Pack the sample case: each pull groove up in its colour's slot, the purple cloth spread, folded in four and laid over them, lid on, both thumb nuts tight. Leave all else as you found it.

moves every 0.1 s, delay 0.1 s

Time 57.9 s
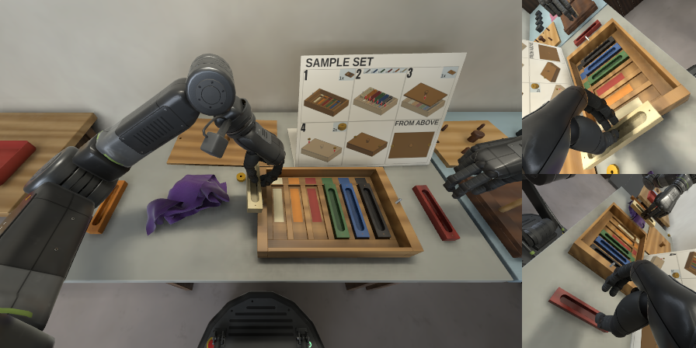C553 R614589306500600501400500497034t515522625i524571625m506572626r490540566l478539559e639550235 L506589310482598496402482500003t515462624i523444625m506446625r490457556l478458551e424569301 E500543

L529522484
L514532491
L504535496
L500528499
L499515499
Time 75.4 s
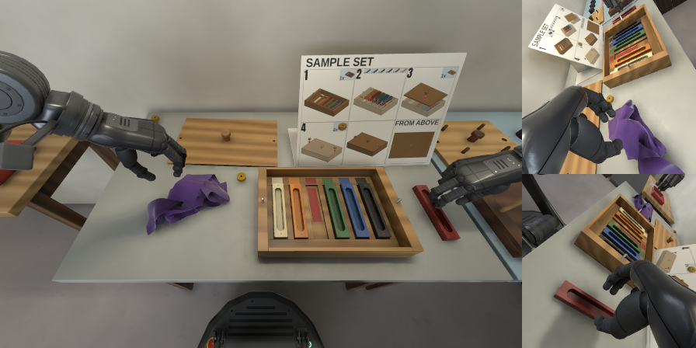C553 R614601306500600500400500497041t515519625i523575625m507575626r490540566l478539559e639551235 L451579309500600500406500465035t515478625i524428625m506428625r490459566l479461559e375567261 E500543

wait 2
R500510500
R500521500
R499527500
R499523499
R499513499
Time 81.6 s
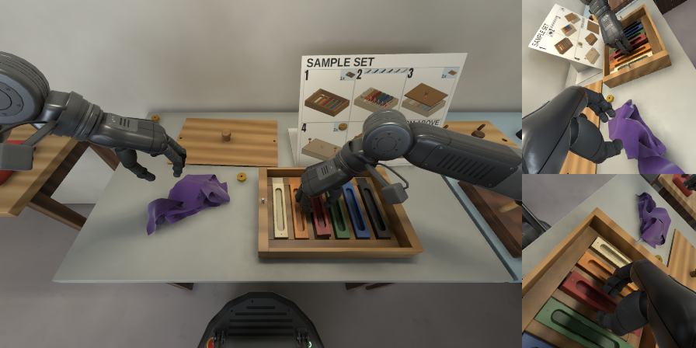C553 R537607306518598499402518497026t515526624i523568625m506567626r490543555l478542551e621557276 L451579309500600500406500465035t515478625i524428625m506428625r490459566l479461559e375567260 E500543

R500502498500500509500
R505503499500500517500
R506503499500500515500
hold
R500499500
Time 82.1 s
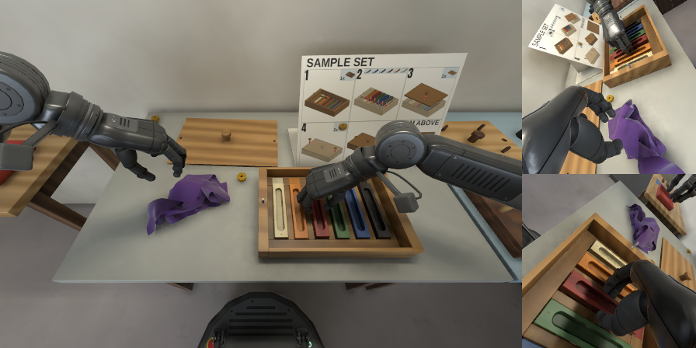C553 R537608306502600500400502497026t515525624i523567625m506566626r490543555l478542551e626560269 L451579309500600500406500465035t515478625i524428625m506428625r490459566l479461559e375567260 E500543

hold
hold
Rt500506499i500498500m500497499
Rt500501500i500499500m500499500
Rt500499500i500501500m500501500
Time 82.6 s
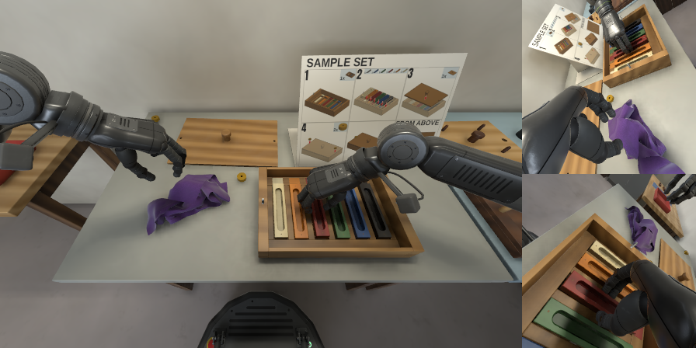C553 R537608306501600500400501497027t515525624i523568625m506567626r490543555l478542551e626560269 L451579309500600500406500465035t515478625i524428625m506428625r490459566l479461559e375567260 E500543

Rt500498500i500502500m500502500
Rt500498500i500503500m500502500
Rm500503500
Ri500499500
Rm500503500
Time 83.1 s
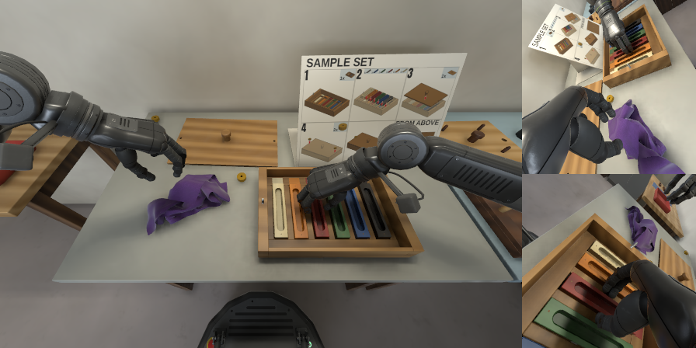C553 R537608306501600500400501497033t515522625i523570625m506569626r490543555l478542551e626560269 L451579309500600500406500465035t515478625i524428625m506428625r490459566l479461559e375567260 E500543

R500493499
R500481499
R500467499i500501500m500503500r500499502l500499501e501486502
R500459499i500502500m500501500r500498504l501498503e500482503
R500454499r500497505l501498505
R500452499r500499506
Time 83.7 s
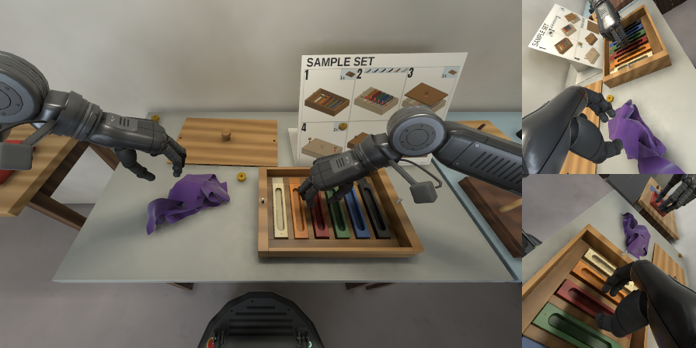C553 R537596306501600500400501497034t515522625i523570625m506572626r490541558l478540553e626554270 L451579309500600500406500465035t515478625i524428625m506428625r490459566l479461559e375567260 E500543

R500462499
R500479500i501501501r500501503l500500502
R500494499r500500502
Rr500500502l500500502
Rl500500502
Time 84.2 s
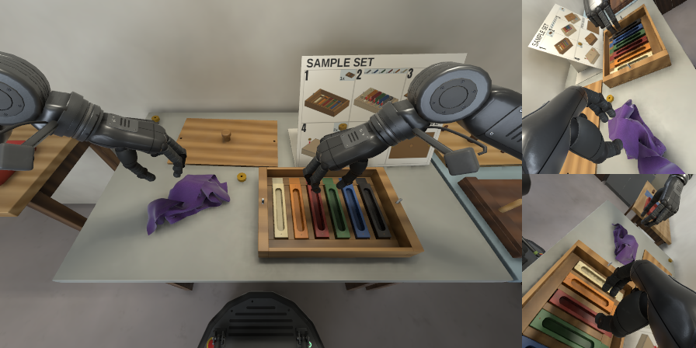C553 R537583306501600500400501497035t515522625i524572626m506572626r490541564l479539558e625551271 L451579309500600500406500465035t515478625i524428625m506428625r490459566l479461559e375567260 E500543

Rr500499501
Rr500499501 B497506500
B493516500
B487527500
B482537500
B477547500
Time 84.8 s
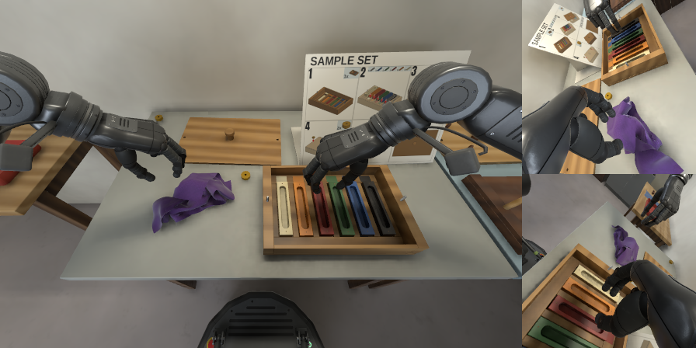C554 R536584306501600499400501497035t515522625i524572626m506572626r490540566l478539559e624551271 L450578309500600500406500465035t515478625i524428625m506428625r490459566l479461559e373567259 E500543

B475554500
B472559500
B471561500
B471561499
B473558500
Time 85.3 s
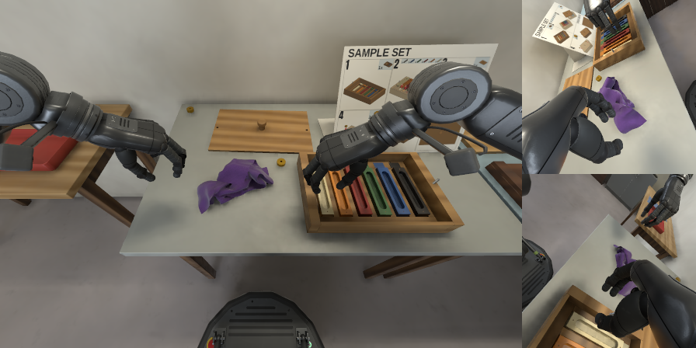C553 R537583306501600500400501497035t515522625i524572626m506572626r490540566l478539559e622551270 L451579309500600500406500465035t515478625i524428625m506428625r490459566l479461559e372567259 E500543

B475554500
B478547500
B481539500
B486528500
B492517500
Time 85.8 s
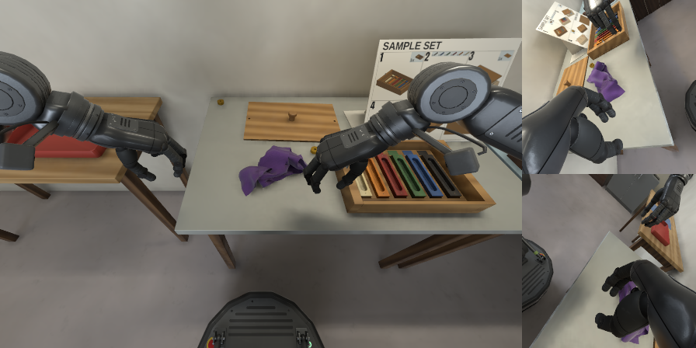C553 R537583306502600500400502497035t515522625i524572626m506572626r490540566l478539559e626551272 L451579310501600500406501465035t515478625i524428625m506428625r490459566l479461559e376567261 E500543

hold
hold
hold
hold
L497499498500499500500
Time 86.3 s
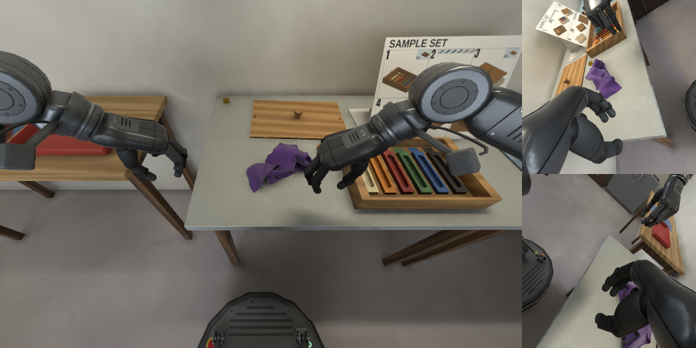C553 R537584306501600500400501497035t515522625i524572626m506572626r490540566l478539559e625551271 L451579309500600500406500465035t515478625i524428625m506428625r490459566l479461559e374567260 E500543

hold
L500499499
hold
hold
hold
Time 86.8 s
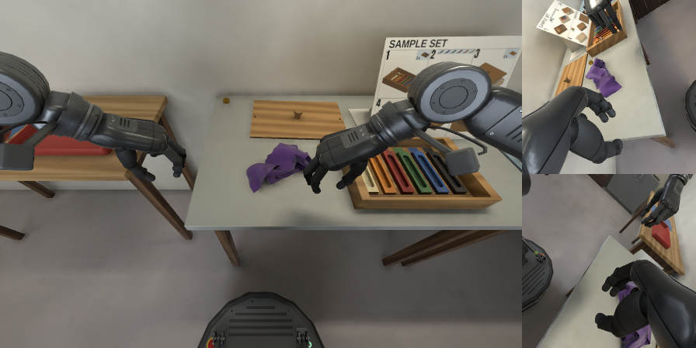C553 R537584306501600500400501497035t515522625i524572626m506572626r490540566l478539559e625551271 L451579309500600500406500465035t515478625i524428625m506428625r490459566l479461559e375567260 E500543

hold
Lt500502500i500497501
Lt500510501i500488502m500493501r500503507l500500502
Lt500522501i498480502m499481502r499495532l502503517
Lt500529499i498473499m498475502r496466552l499485542
Lt500523497i498481498m498476499r499438545l494450544
Li499488497m499484498r500445521l492438523
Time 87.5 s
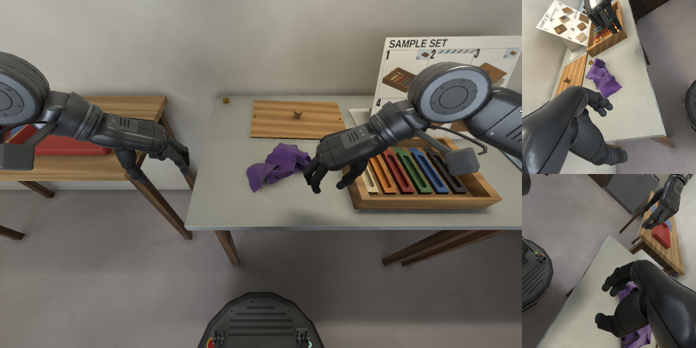C553 R537584306501600500400501497035t515522625i524572626m506572626r490540566l478539559e625551271 L451579309500600500406500465077t515500626i522406627m505410628r489453602l480463582e375567260 E500543

Lr499472502l494453499
Lr499487498l499482494
Lt500501500l500492496
hold
Rt500498500i500503500
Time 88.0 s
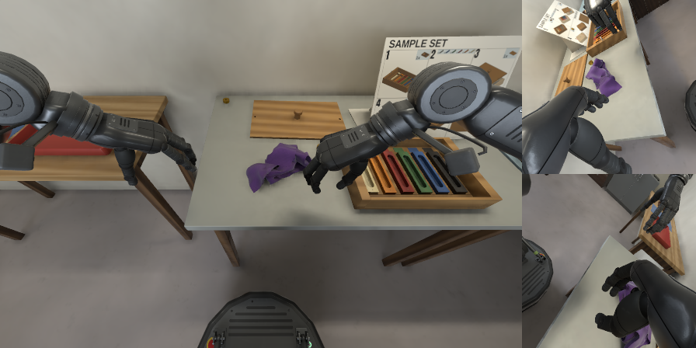C553 R537584306501600500400501497035t515522625i524572626m506572626r490540566l478539559e625551271 L451579309500600500406500465096t515512623i521394624m504394626r487394622l472397603e375567260 E500543

Rt500490502i499512502m500507501r500499506l501499503
Rt500478501i498521501m500519501r499505532l502496516
Rt500472498i497527498m499527500r495535553l498514541
Rt500477496m498524499r495557546l493549544
Rt500487497i499512497m498516498r496554521l492562524
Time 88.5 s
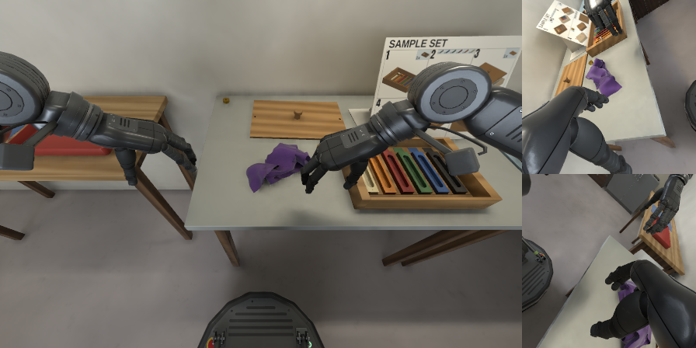C553 R537584306501600500400501497076t515501626i522594627m506590627r488546602l480537581e625551271 L451579309500600500406500465096t515512623i521394624m504394626r487394622l472395602e375567260 E500543

Rr502530502l494545501
Rr502516497l500520494
Rm500501500l500509495
Rr501505499
hold
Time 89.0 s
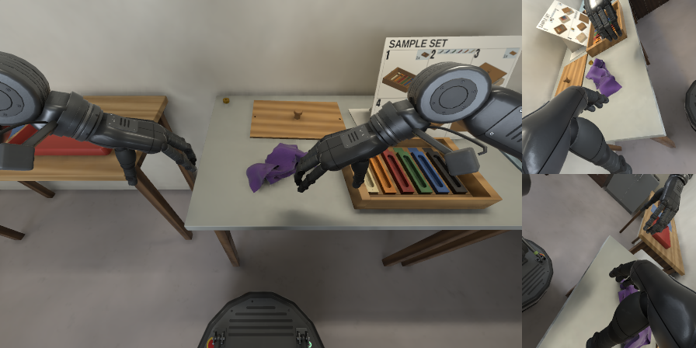C553 R537584306501600500400501497096t515488623i521606624m504606625r487606621l472602604e625551271 L451579309500600500406500465096t515512623i521394624m504394626r487394622l472395602e375567260 E500543

hold
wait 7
R518495506500504500500 L513501505500487500500t500495501i500505501m500505499r500505500l500504502
R536491512500508500500 L526503511500474500500t500489501i500511501m500511499r500511500l501508504
R548489516500511501500 L535504513501467500500t500489501i500512501m500512500r500511500l500508504
R549489515500511501500 L535504513501466500500t500488500i500512500m500513500r500511500
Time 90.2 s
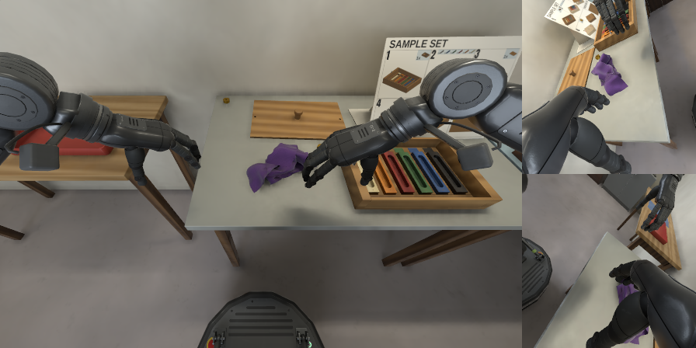C553 R546581309501600500400501504096t515488623i521606624m504607625r487607621l472601604e630551264 L457580312500600500416500445086t515504624i521403626m504402625r487402622l472401605e379568266 E500543

R549489516501511500500 L534504514501466500500t500488500i500511500m500513500r500511500l500506503
R546489516501511500500 L534504514501466500500t500488500i500511500m500512500r500511500l501510503
R546489516500511500500 L534504514501466500500t500488500i500511500m500512500r500511500l501514502
R546489516500511500500 L534504514501466500500t500499500i500502500m499500500
R546489515500510499500e505495486 L533504514501466500500t501496500i500502500m500501500r500507500l500507500e546486539
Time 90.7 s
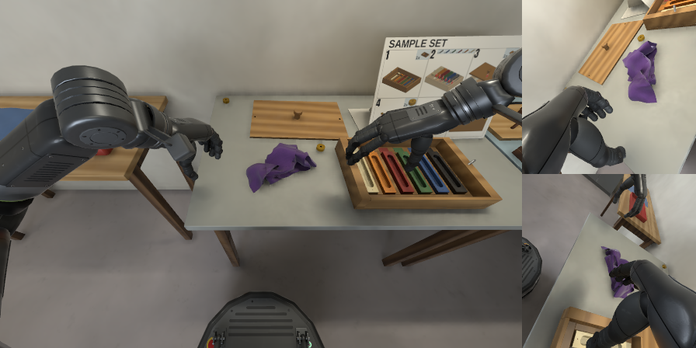C553 R567577317500600500402500521096t515488623i521606624m504607625r487607621l472601604e634550255 L472582319500600500455500411053t515488624i521420626m504420625r487418622l473415610e391569282 E500543

R543490514500510499500 L533504513501466500500t501500500i500503500m500502500r500502500l499500500e545471536
R528492509 L532505513501466500500t500496500i500505500m500505500r500503500l500503500e546462532
R511496503500503500500 L531507513500467500500t500496500i500504500m500505500e548464527
L528513512501470500500t500499500i500501500m500500501e547470521
L525520511501474500500t500495499i500504499m500501500l500501500e543478515
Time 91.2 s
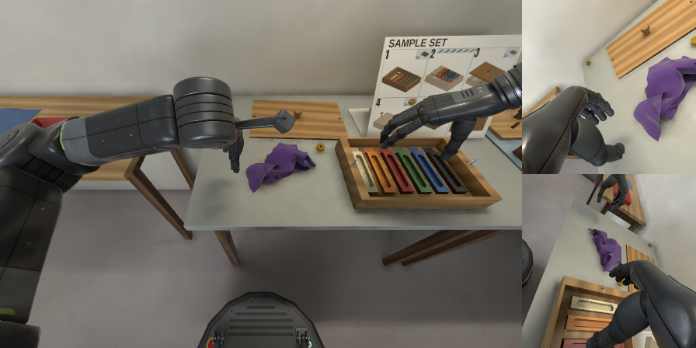C553 R583574323500600500406500534096t515488623i521606624m504607625r487607621l472601604e635549250 L490586327499600501517501401043t515483624i521425626m504425625r487425622l473423609e419553301 E500543

L517531507501484500500t500498500i500501500e528488508
L510535504t500497500i500502500m500502500e514493503
L503526501500499499500t499500500i500499500m500501500e504497501
L500510500
Lt500501500
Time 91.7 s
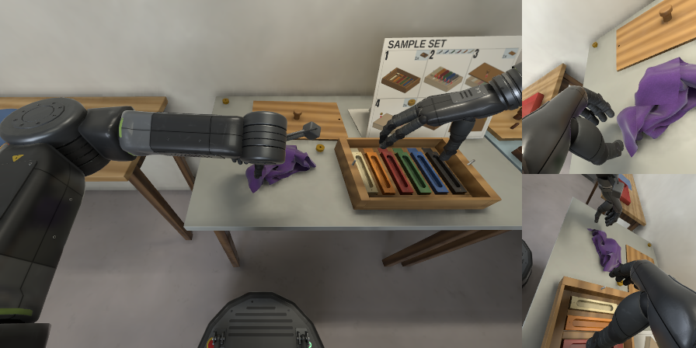C553 R583574323500600500406500534096t515488623i521606624m504607625r487607621l472602604e635549250 L496599330499600501536502407039t515480624i521427625m504426625r487425622l473423609e426550303 E500543

hold
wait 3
R498499499
hold
hold
hold
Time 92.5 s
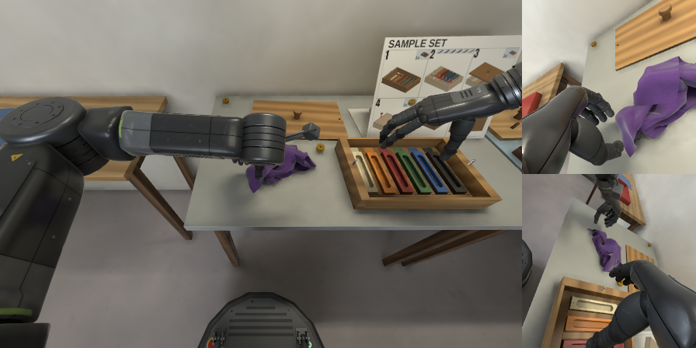C553 R583574323500600500406500534096t515488623i521606624m504607625r487607621l472602603e635549250 L496600330499600501535501406040t515481624i521426625m504426625r487425622l473423609e426550303 E500543

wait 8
L499513499e501496500
L499526499e502499501
L498530499e502507501
L499526499e502513501
L499518499
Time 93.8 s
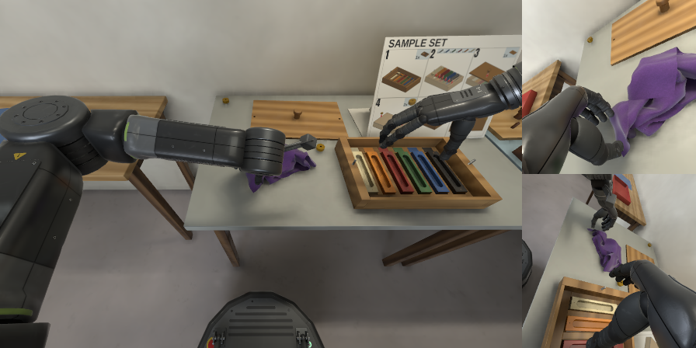C554 R583573323500600500406500534096t515488623i521606624m504607625r487607621l472603603e635549250 L496609330499600501535501406040t515481624i521426625m504426625r487425622l473423609e426551303 E500543

L499512498
L499505498
L499502499
L499501499
hold
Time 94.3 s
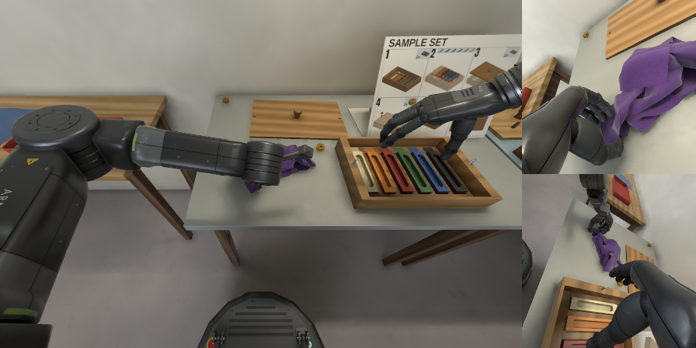C553 R583573323500600500406500534096t515488623i521606624m504607625r487607621l472603603e635549250 L496613330499600502535502406040t515481624i521426625m504426625r487425622l473423609e427553303 E500543

Lm500499500
Lm500500501r500501500
L499501499t500495500i500504500m500504500r500506500l500504500
L498501501m500505500
L498501501i500504500m500505500r500506500l500504500
L498501502t500496500i500504500m500505500r500506500l500505500
L498501502i500504500m500505500r500506500
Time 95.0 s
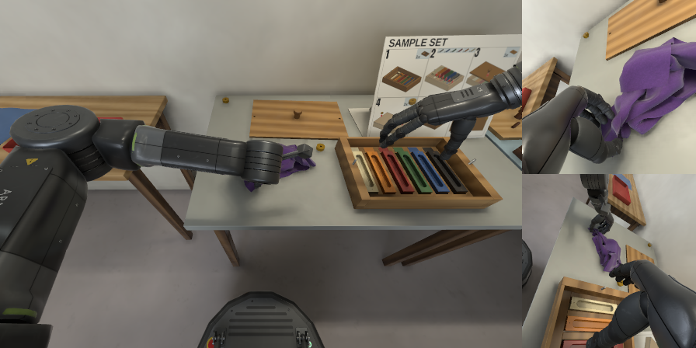C553 R583573323500600500406500534096t515488623i521606624m504607625r487607621l472603603e635549250 L496613331499600502535502406031t515477624i521430625m504431625r487432622l473428609e426553303 E500543

L498501502t500496500i500504500m500505500r500506500l500505500
L498501501t500496500i500503500m500505500r500506500l500505500
L498501501t500496500i500503500m500505500r500506499l500505500
L497501502t500496500i500503500m500505500r500506499l500505500
L497501502t500495500i500503500m500505500r500506500l500506500
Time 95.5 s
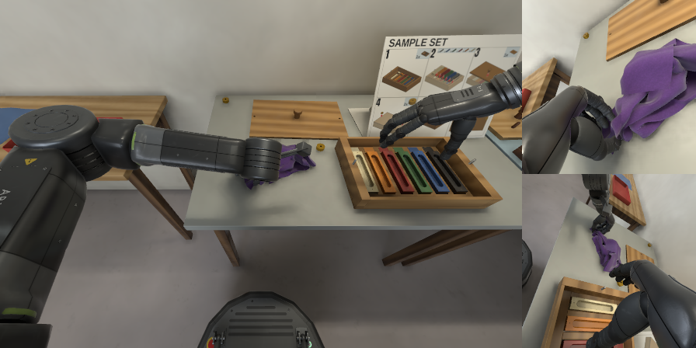C553 R583573323500600500406500534096t515488623i521606624m504607625r487607621l472603603e635549250 L495613332499600502535502406018t515471624i521437625m504440625r487443621l472436609e426553303 E500543

L497501502t500495500i500503501m500505500l500506500
L498501502t500495500i500503501m500505500r500505500l500506500
L497501502t500495500i500503500m500505500r500506500l500506500
L497501502t500495500i500504500m500505500r500506500l500506500
L497501502t500494500i500504500m500505500l500506500
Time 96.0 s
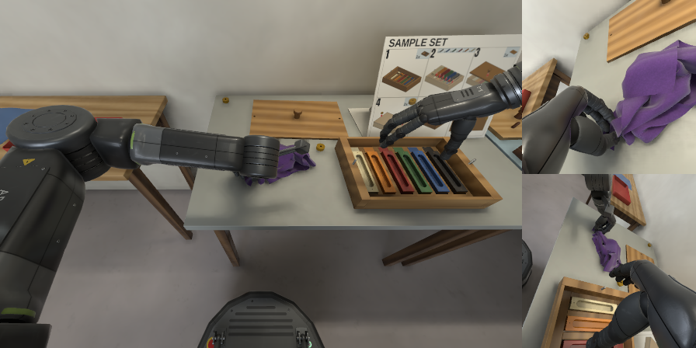C553 R583573323500600500406500534096t515488623i521606624m504607625r487607621l472603603e635549250 L495613334500600502535502406006t515465625i521442625m504446625r487450622l472445610e425553303 E500543

L498501502t500494500i500504501m500505500l501505500
L498501501t500493499i500504500m500505500
Lt501492500i500505500
Lt501496499i500506499
Lt501494498m500502499
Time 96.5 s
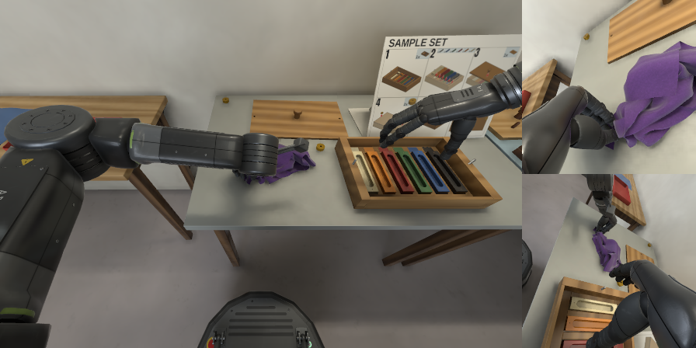C553 R583573323500600500406500534096t515488623i521606624m504607625r487607621l472603603e635549251 L494612335499600501535502406000t515464627i521447626m504451627r487453622l473451610e425553303 E500543

Lt501488496m500504498
Lt501483495i499506498m501505498
L499501499t502480494i499507497m501505498
L498492499t502480494
L499480499
L500466499500506500500e495479498
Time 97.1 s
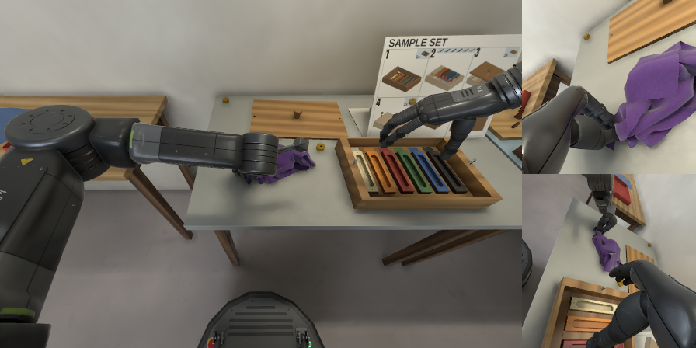C554 R583573323500600500406500534096t515488623i521606624m504607625r487607621l472603603e635549250 L494611335499600501535501406000t515463626i521448626m504451627r487453622l473451610e425552303 E500543

L501459499500513500500e490474496
L502453499500521500500e481471493
L502451499500527500500
L503447499500531500500
L504447499500533500500
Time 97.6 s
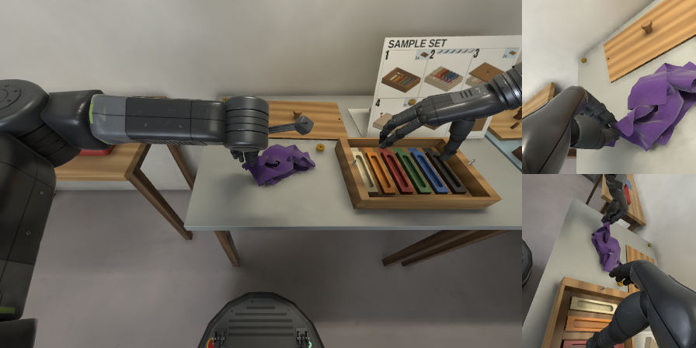C553 R583574323500600500406500534096t515488623i521606624m504607625r487607621l472603603e635549250 L495593335499600501511501401000t515463626i521448626m504450627r487453622l473451610e419542301 E500543

L505447499500533500500
L506448499500532500500e488482491
L507448499499531500500i499509497e492484493
L509448498499532500500e499486496
L511450498500532499500e505488499
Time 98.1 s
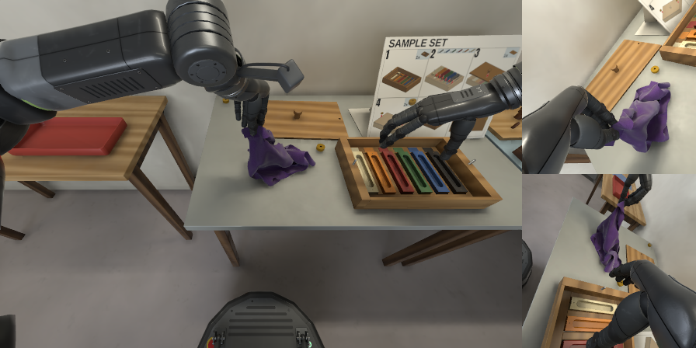C553 R583573323500600500406500534096t515488623i521606624m504607625r487607621l472603603e635549250 L499564334499600501452500412000t515462626i521447626m504450627r487453622l473451610e411531295 E500543

L514449498500533499500
L516451498500532500500
L518450498500532500500
L519452498500532500500
L520451498500533500500
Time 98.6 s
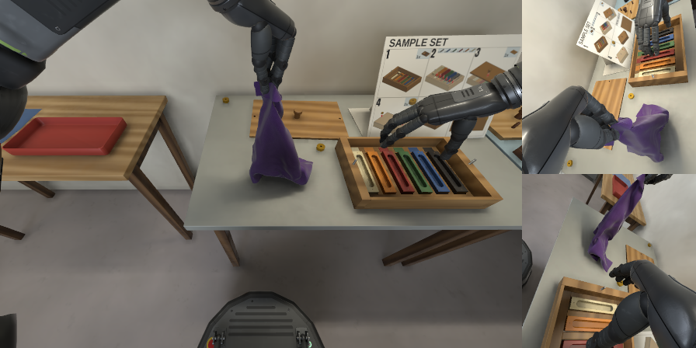C554 R583573322500600500406500534096t515488623i521606624m504607625r487607621l472603603e635549250 L507540334500600500413500450000t515463626i521448626m504450627r487453622l473451610e422525298 E500543

L521453498500532500500
L521453498500531500500
L517459498500527500500
L514467498501523500500
L511472499501519500500e548472484
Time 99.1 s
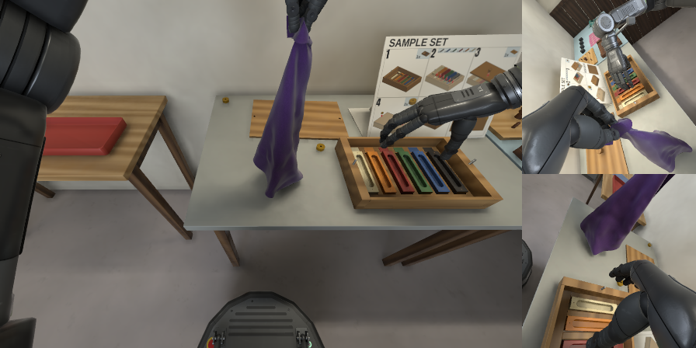C554 R583573322500600500406500534096t515488623i521606624m504607625r487607621l472603603e635549250 L517518333500600500400500499000t515463626i521448626m504450627r487453622l473451610e447514297 E500543

L508478498500515500500e543473481
L504486498
hold
L498499500501500500500
L497500500
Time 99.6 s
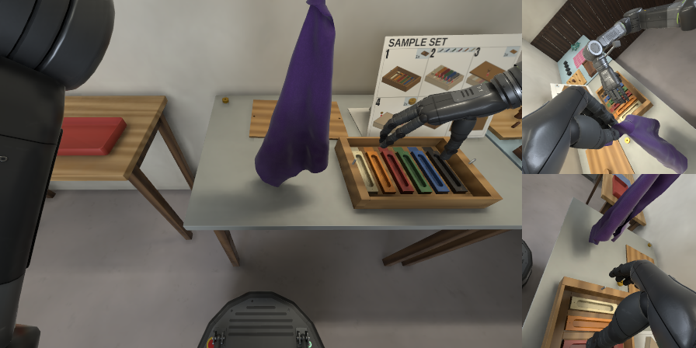C553 R583573322500600500406500534096t515488623i521606624m504607625r487607621l472603603e635549250 L520511333500600500401500516000t515462626i521448626m504450627r487453622l473451610e457507292 E500543

hold
hold
hold
hold
hold
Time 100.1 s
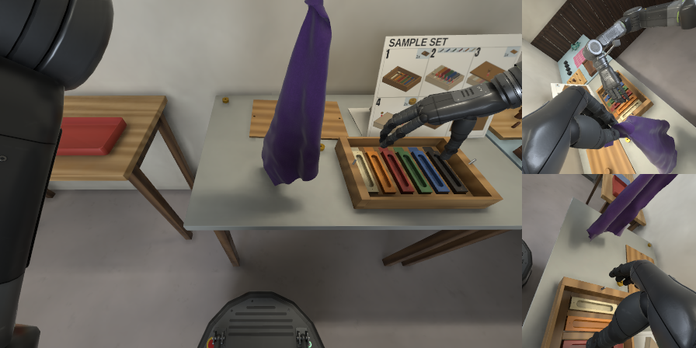C554 R583573322500600500406500534096t515488623i521606624m504607625r487607621l472603603e635549250 L520511333500600500401500516000t515462626i521448626m504450627r487453622l473451610e457507292 E500543

L498499498
hold
hold
L499499498
hold
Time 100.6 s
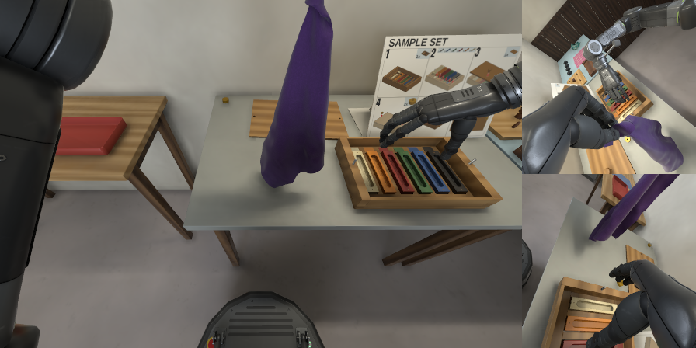C554 R583573322500600500406500534096t515488623i521606624m504607625r487607621l472603603e635549250 L520511333500600500401500516000t515462626i521448626m504450627r487453622l473451610e457507292 E500543

hold
Rt500504501i500497501m500498500r500498500l500499501 L491519498500504500500e479512510
R495499500t500512501i500489501m500493500r500493500l500494503 L482539497500509500500e461525519
R477501506500498500500t500517501i500484501m500488500r500488500l500491504 L474553498499512500500e453535520
R456502512500497499500t500515501i500487500m500488500r500488500 L473551498499512499500e460537517
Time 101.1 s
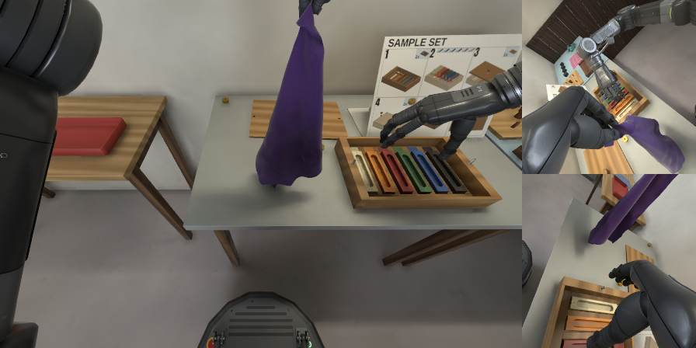C553 R582574323500600500406500534088t515496624i521597625m504602625r487602622l472599605e634549252 L516521333499600501403499524000t515462626i521448626m504450627r487453622l473451610e444515298 E500543

R445504515500496499500t500513500i500489500m500488500r500488500l500494503 L470548498499510499500e464537513
R444504515501497500500t500513500i500487500m500488500r500488500l501491502 L468544497500508499500e463534508
R445504514501497500500t500511500i500488500m500488500r500488500l501486502 L463540496
R445503514501497500500t500508500i500495500m500488500r500488500l500486501 L460536496
R444503515500496500500t500502500i500495500m500490500r500495500l500496500e473499539 L457532497
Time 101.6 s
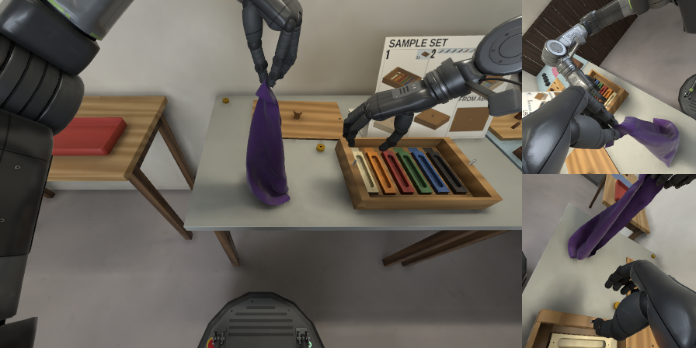C554 R556576330501600500404501528047t515517624i521577625m504581625r487581622l473582609e625549271 L501544332500600500407500537000t515462626i521448626m504450627r487453622l473451610e424532300 E500543

R444504515500496501500t500502500m500495500r500495500l500496500e470498538 L457531497
R444504515501497501500t501500500i500498500m500501500e467498537 L457530496
R445504515501497500500t501506499i500497499m500500499r500497500e464499535 L457529496
R445504515501496500500t500499500i500499500m500499500e461499534 L456529496
R445504515500496500500t500503500i500498500m500498500 L456530497
